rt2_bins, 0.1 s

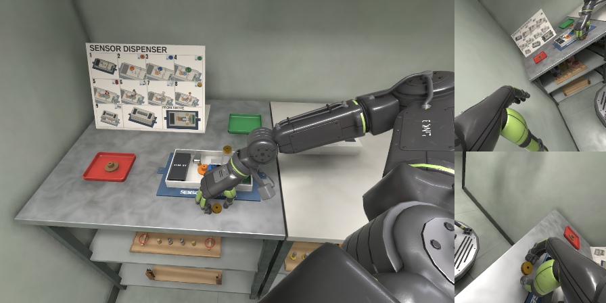R 357 -211 818, 1 1 -100, 42 91 1, 31, tips 15 24 124, 23 70 125, 6 69 125, -10 40 66, -21 39 60. L 267 414 1075, 0 0 -100, -85 53 0, 96, tips 15 12 123, 21 -106 124, 4 -106 125, -13 -107 122, -28 -104 102. Base. Head -36 45. Camera 86 -47 1344, 57 -41 -71, -59 -81 0

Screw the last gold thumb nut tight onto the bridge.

0 128 128 128 128 128 128 195 128 130 128 128 126 128 128 126 128 128 128 128 128 128 128 128 128 128 128 128 128 0 128 128 128 128 128 128 128 128 128 128 128 128 128 128 128 128 128 128 128 128
